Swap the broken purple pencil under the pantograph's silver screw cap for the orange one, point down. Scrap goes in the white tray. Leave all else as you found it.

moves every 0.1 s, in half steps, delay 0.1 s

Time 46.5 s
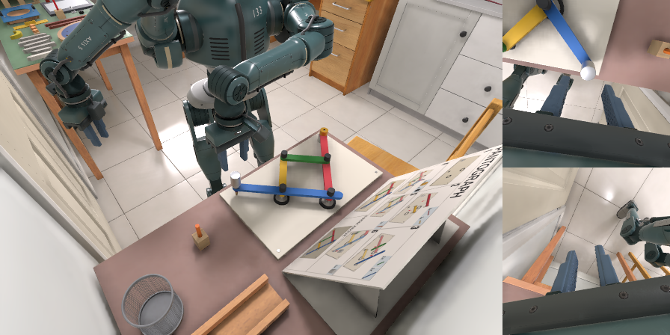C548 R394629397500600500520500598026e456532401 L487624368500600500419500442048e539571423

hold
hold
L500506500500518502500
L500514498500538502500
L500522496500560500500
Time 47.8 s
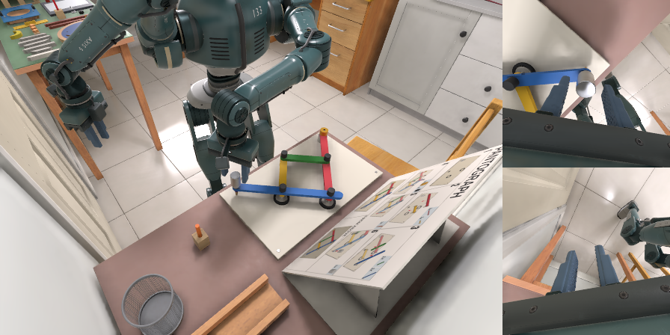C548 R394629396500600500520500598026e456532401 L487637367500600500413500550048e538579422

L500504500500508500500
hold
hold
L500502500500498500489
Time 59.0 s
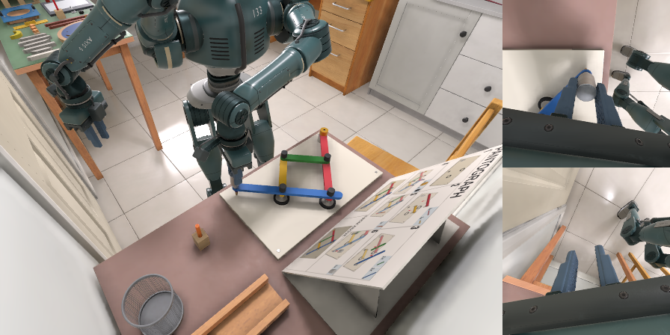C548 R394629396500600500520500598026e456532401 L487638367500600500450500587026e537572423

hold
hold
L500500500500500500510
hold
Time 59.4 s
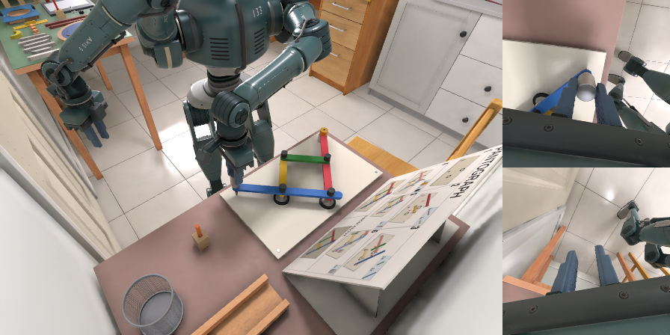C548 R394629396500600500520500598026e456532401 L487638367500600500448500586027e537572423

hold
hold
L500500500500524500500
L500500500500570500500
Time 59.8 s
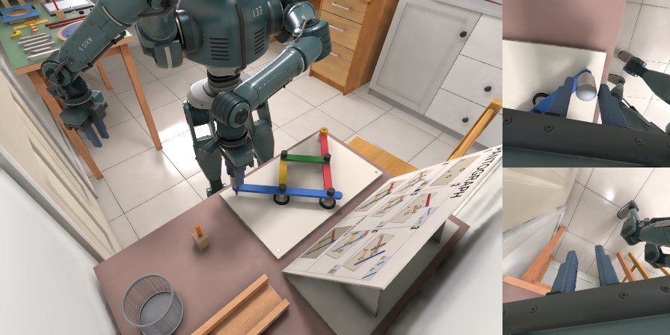C548 R394629396500600500520500598026e456532401 L487638367500600500453500588036e537572423

L500500500500602500500
L500500500500614500500
L500500500500614500500
L500502500500618500500
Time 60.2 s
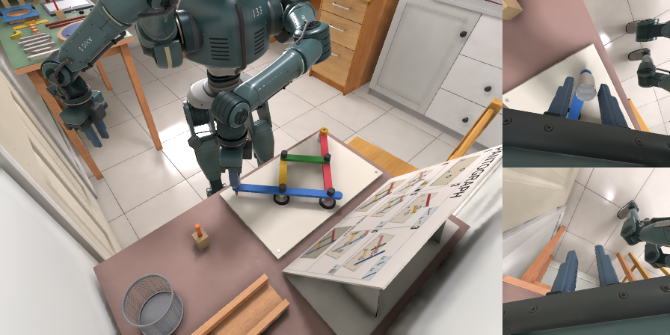C548 R394629396500600500520500598026e456532401 L487638367500600500528500596036e538574423

L500502500500618500500
L500500500498616500500
L500500500498616500500
L500500500500616500500
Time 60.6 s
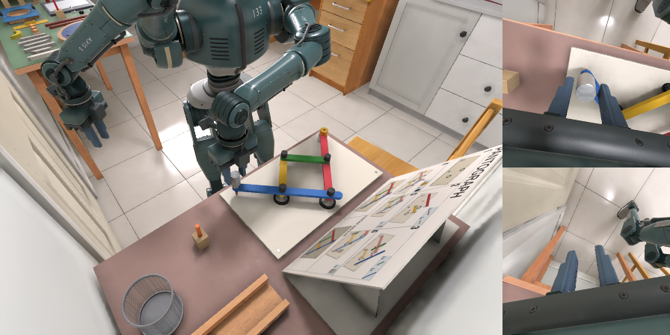C548 R394629396500600500520500598026e456532401 L487638367500600500590500543036e538575422

L500500500500616500500
L500500500500616500500
L500500500500616500500
L500500500500616500500
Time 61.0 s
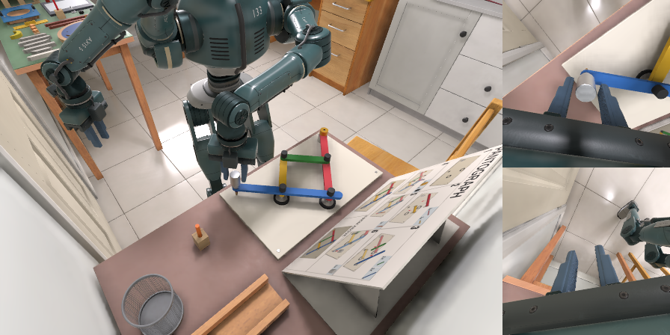C548 R394629396500600500520500598026e456532401 L487638367500600500593500463036e538577422

L500500500500616502500
L500500500500614502500
L500500500500616500500
L500500500498616500500
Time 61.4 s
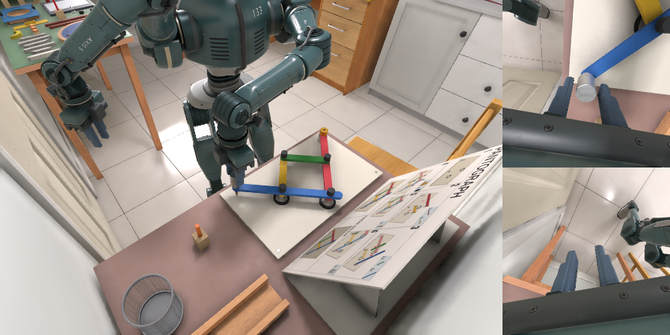C548 R394629396500600500520500598026e456532401 L487638367500600500534500406036e538578422

L500500500498616500500
L500500500500616500500
L500500500500616500500
L500500500500616500500
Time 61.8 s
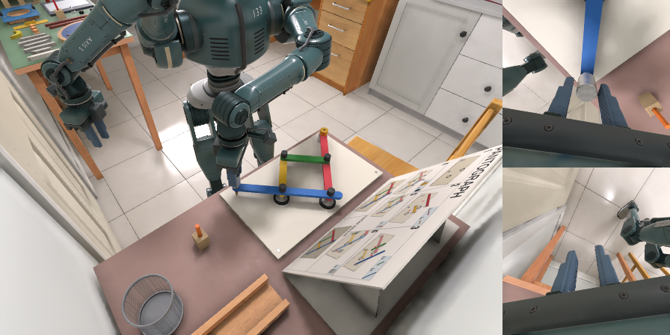C548 R394629396500600500520500598026e456532401 L487638367500600500454500411036e539578422

L502500500500616500500
L500500500500616500500
L500500500500616500500
L498500500500616500500
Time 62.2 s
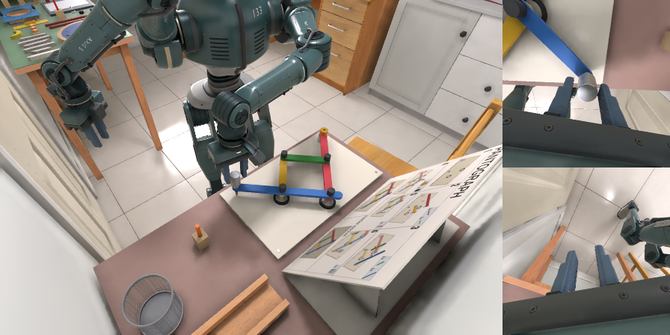C548 R394629396500600500520500598026e456532401 L487638367500600500403500474036e539579422

L500500500500616500500
L500500500500616502500
L500502500500592500464
L500502500500546500500
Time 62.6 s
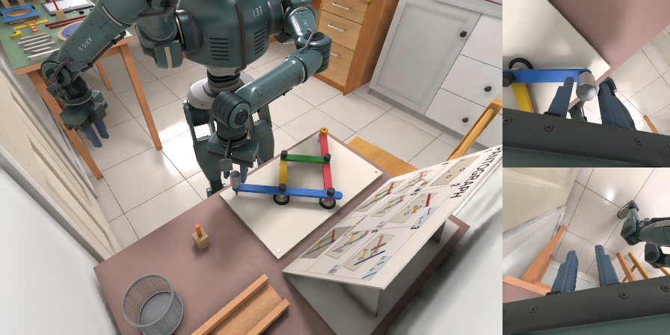C548 R394629396500600500520500598026e456532401 L487638367500600500413500550036e539580422

L500500500500512500500
hold
hold
hold
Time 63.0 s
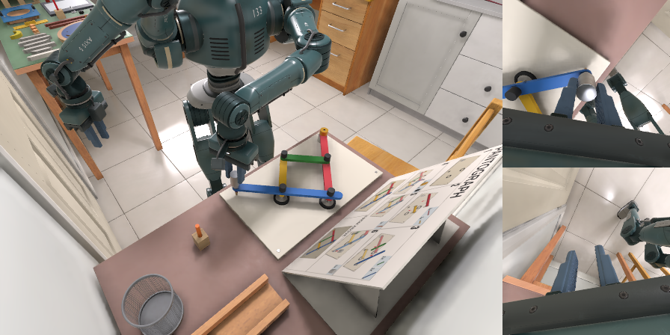C548 R394629396500600500520500598026e456532401 L487638367500600500416500554026e539580422

L500500500500474500500
L500500500500430500500
L500500500500398500500
L500500500500386500500
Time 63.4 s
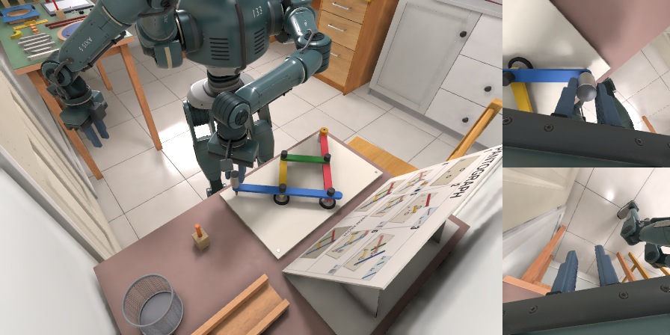C548 R394629396500600500520500598026e456532401 L487638367499600500401499515026e539579422

L500500500500384500500
L500500500500384500500
L500498500502384500500
L500498500502382500500
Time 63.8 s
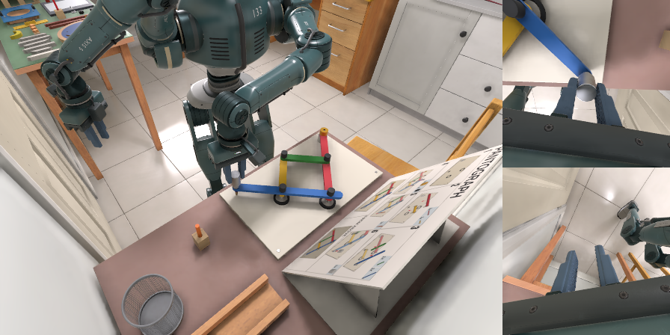C548 R394629396500600500520500598026e456532401 L487638367500600500422500437026e539579422

L500500500500384500500
L500500500500386500500
L500500500500384500500
L500500500502382500500
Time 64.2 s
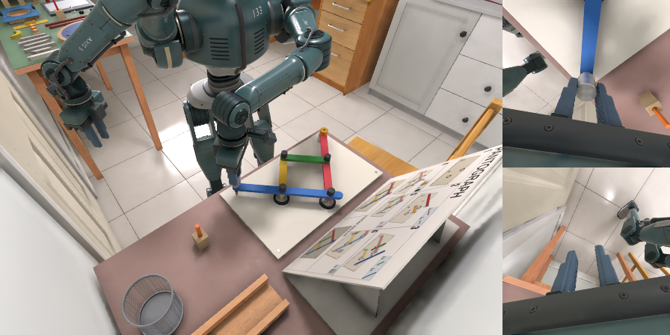C548 R394629396500600500520500598026e456532401 L487638367500600500494500400026e539578422

L500500500500384500500
L500500500500384500500
L500500500500384502500
L500500500500384502500
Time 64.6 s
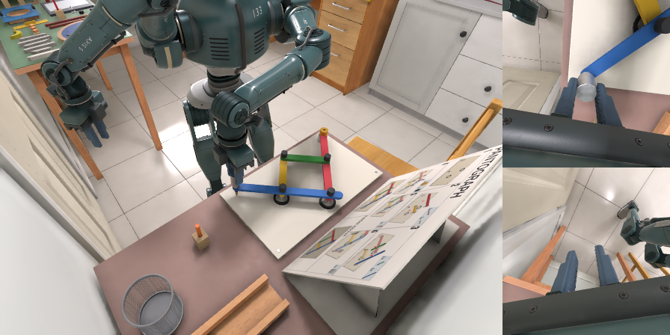C548 R394629396500600500520500598026e456532401 L487638367500600500570499428026e538577422

L498500500500384502500
L498500500502384502500
L498500500502386502500
L498500500500382502500
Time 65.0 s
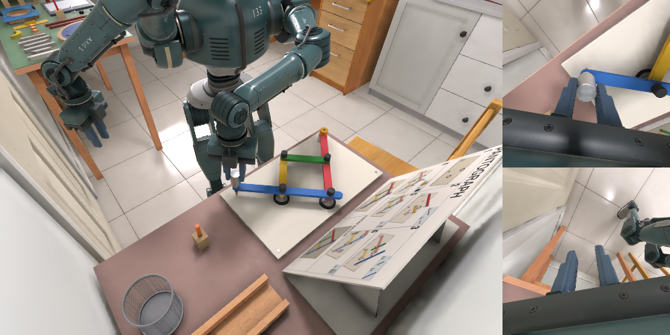C548 R394629396500600500520500598026e456532401 L487638367501600500600499503026e538576422

L498500500500384502500
L500500500500384502500e502488502
L500500500500384502500
L498500500500384502500
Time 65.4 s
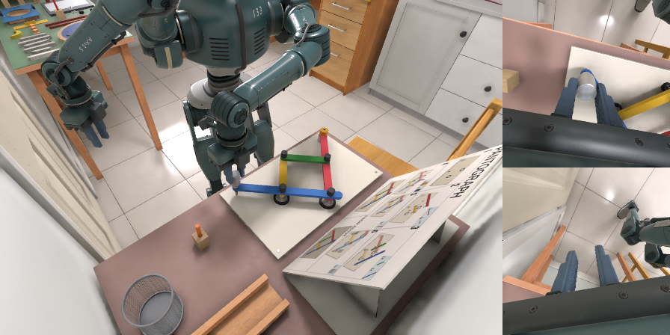C548 R394629396500600500520500598026e457532401 L487638367501600500565500576026e538574423

L498500500500384502500
L498500500500384502500
L498498502500386502500
L498494502502384502500
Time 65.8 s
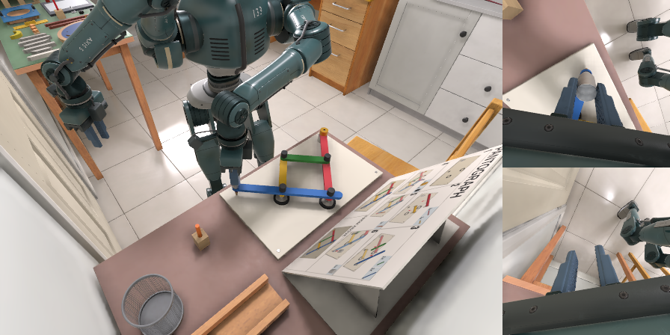C548 R394629396500600500520500598026e457532401 L487638367500600499487501599026e538573423

L500492500502408502500
L500494500500454500500
L500498500500486498500
hold
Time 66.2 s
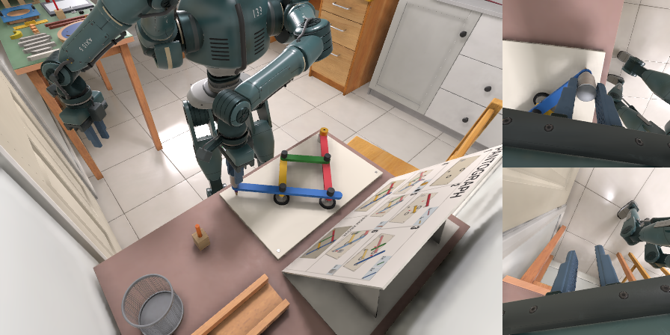C548 R394629396500600500520500598026e457532401 L487637367499600500448499585026e538572423

L500500500500500498500
hold
L500504500
L500504500500500498510
L500504500
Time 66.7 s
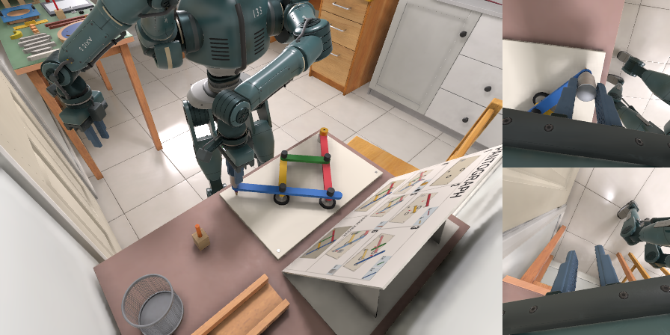C548 R394629396500600500520500598026e457532401 L487637367499600500448500585026e537572423

hold
hold
L500500500500524500500
L500500500500566500500
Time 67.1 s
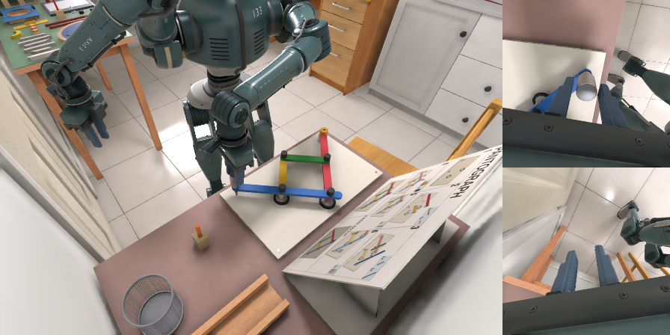C548 R394629396500600500520500598026e457532401 L487638367500600500449500586036e537572423

L500500500498598500500
L502500500498610500500
L500500500500612500500
L500500500500612500500
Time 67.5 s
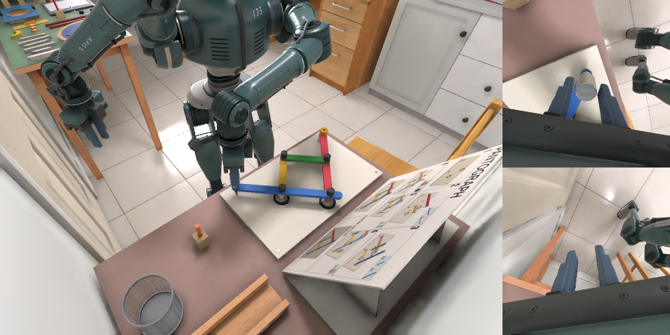C548 R394629396500600500520500598026e457532401 L487637367500600499515501599036e538574423

L498500500500612500500
L500500500500610500500
L500500500500612500500
L500500500500612500500
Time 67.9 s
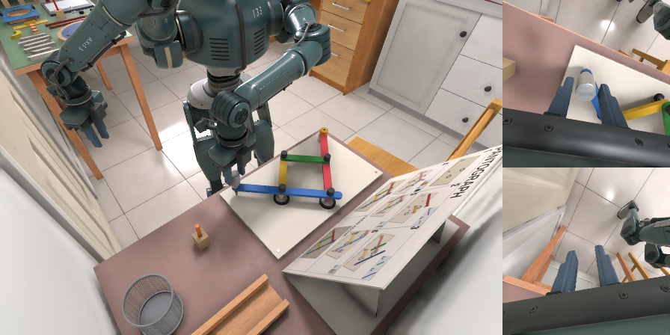C548 R394629396500600500520500598026e457532401 L487637367500600500581500558036e538575422

L500500500498612500500
L500500500498610500500
L500500500500612500500
L500500500500610500500
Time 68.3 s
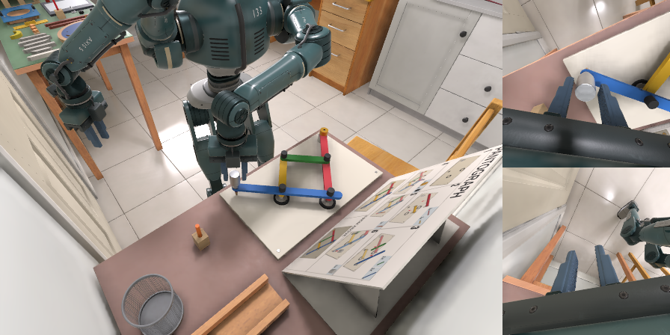C548 R394629396500600500520500598026e457532401 L487637367500600500598500481036e538576422

L500500500500612500500
L500500500500612500500
L500500500500610500500
L500500500500610500500
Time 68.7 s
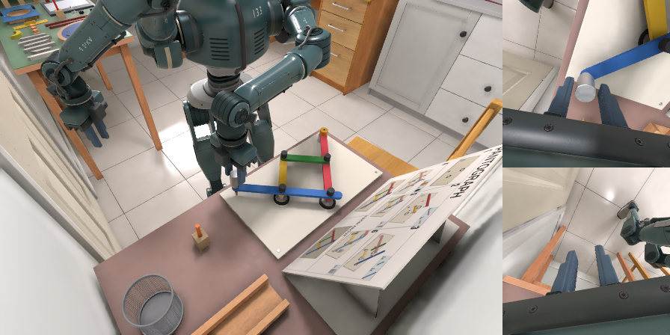C548 R394629396500600500520500598026e457532401 L487637367500600500555500417036e538577422

L502500500500612500500
L500500500500612502500
L500500500500612502500
L500502500500612500500
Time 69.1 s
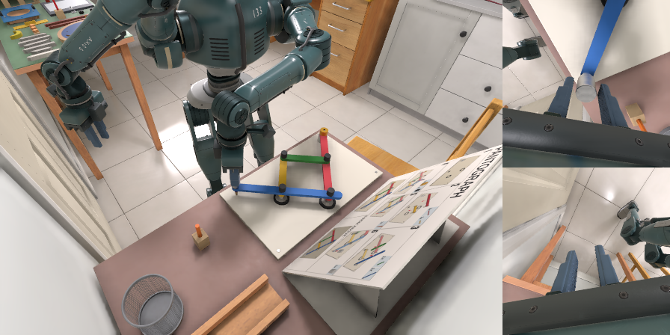C548 R394629396500600500520500598026e457532401 L487637367499600500478500402036e539578422

L500500500498610500500
L500500500498610500500
L500500500500610500500
L500500500500610500500
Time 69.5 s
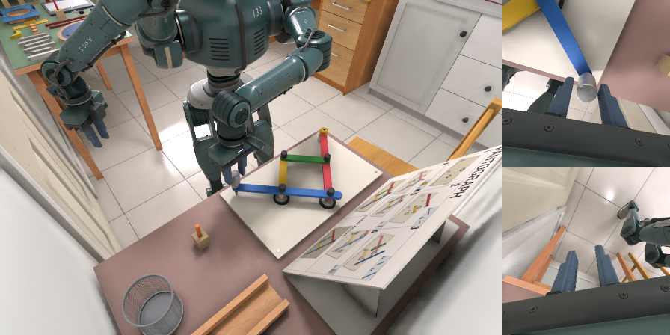C548 R394629396500600500520500598026e457532401 L487637367500600499415499447036e539579422

L500500500500588500464
L500500500500546500500
hold
hold
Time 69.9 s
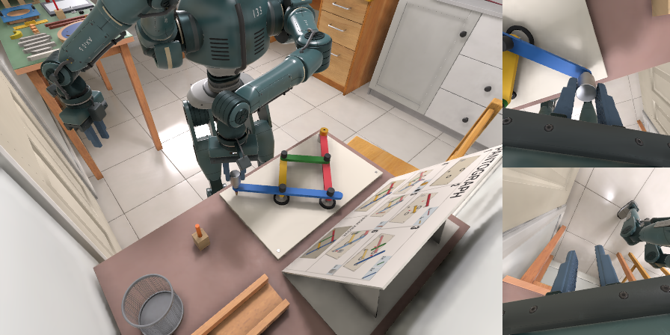C548 R394629396500600500520500598026e457532401 L487637367500600500400500495027e539579422

L500500500500476500500
L500500500500434500500
L500500500500400500500
L500500500500388500500
